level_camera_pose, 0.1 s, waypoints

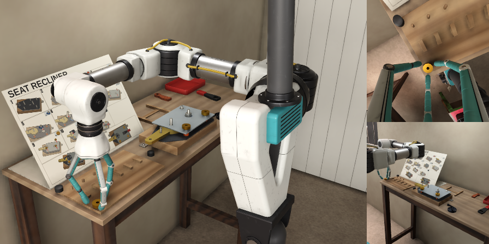R -218 679 913, 0 100 0, 100 0 -1, 41, tips 0 -26 199, 23 13 199, -23 14 199. Base. Camera 708, 0 44 90, 100 -1 0
R446670478500600500600500499041t500500500i500500500m500500500 B500500500

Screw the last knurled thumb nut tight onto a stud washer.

R446671478500600500600500498041i500499500m501499500
